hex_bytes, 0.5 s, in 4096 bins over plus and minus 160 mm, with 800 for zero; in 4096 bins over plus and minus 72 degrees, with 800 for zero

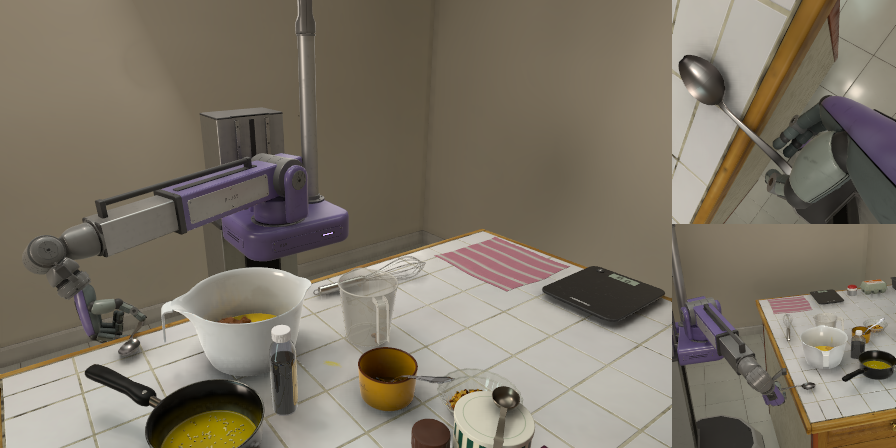R -418 549 883, 92 33 23, -21 89 -41, 23, tips 15 28 122, 23 67 123, 6 67 123, -8 31 78, -18 32 70. Camera 537, 0 35 94, 100 1 0

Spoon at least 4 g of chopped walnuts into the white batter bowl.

800800800800800800E318008568008007C380180078E800800800800800800800
